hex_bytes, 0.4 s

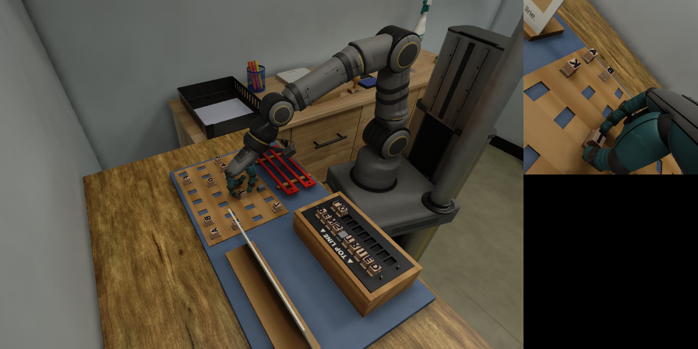R -57 509 533, 0 100 0, -88 0 -48, 10, tips 19 20 104, 18 58 106, 4 28 69. Base. Camera 550, -1 65 76, 100 1 0

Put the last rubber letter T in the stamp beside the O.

800800800800800800FA880284F8008037B87F4800800800800800800
